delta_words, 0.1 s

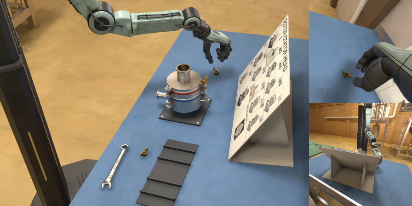R 167 1017 1564, -1 100 0, 92 1 40, 26, tips 20 34 148, 30 79 150, 8 79 149, -13 48 79. Base. Camera 1110, -6 62 78, 100 9 0

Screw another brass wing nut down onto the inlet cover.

R right 1 down 5 away 2 tipright 1 open 1t500499500i500500500m500500500r500500500 B500500500
